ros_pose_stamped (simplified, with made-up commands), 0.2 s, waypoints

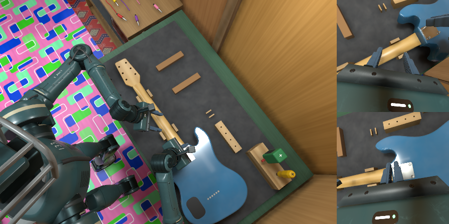R 511 -137 129, 57 5 -82, 9 -100 0, 8. L 461 14 123, 53 -36 -77, -55 -84 1, 56. Base. Camera 400 -182 1128, 11 21 -97, 88 -48 0
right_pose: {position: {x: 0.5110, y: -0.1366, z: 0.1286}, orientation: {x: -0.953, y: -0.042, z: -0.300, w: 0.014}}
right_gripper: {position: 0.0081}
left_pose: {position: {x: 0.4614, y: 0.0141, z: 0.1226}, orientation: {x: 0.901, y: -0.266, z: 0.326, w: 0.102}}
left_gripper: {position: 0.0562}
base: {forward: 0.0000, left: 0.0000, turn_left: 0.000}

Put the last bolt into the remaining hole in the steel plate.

right_pose: {position: {x: 0.5110, y: -0.1366, z: 0.1152}, orientation: {x: -0.953, y: -0.043, z: -0.299, w: 0.015}}
right_gripper: {position: 0.0058}
left_pose: {position: {x: 0.4617, y: 0.0142, z: 0.1224}, orientation: {x: 0.901, y: -0.266, z: 0.326, w: 0.102}}
base: {forward: 0.0001, left: 0.0001, turn_left: 0.000}
